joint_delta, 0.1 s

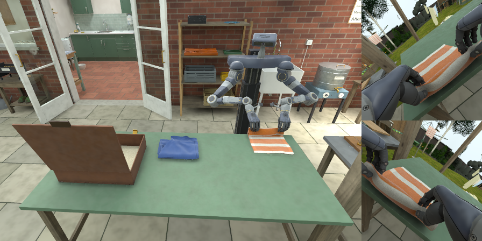R joints 54 48 -97 113 14 -64 55, 487 -85 860, 18 15 -97, 97 15 21, 6, tips 16 36 124, 21 57 125, 5 57 124, -13 54 122, -28 55 109. L joints 55 55 -101 113 17 -60 60, 488 92 861, 18 -15 -97, -96 17 -21, 9, tips 15 -36 124, 21 -60 125, 3 -60 125, -13 -57 122, -28 -57 110. Torso joints 549. Base. Camera 1811 -606 1744, -85 -5 -52, -5 100 -2

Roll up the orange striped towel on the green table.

R427554589446649444473494t502529487i498483493m500494498r500497500l500499500 L435559572444663459467491t504471487i499517493m501508497r500502499l500500500 B500500500
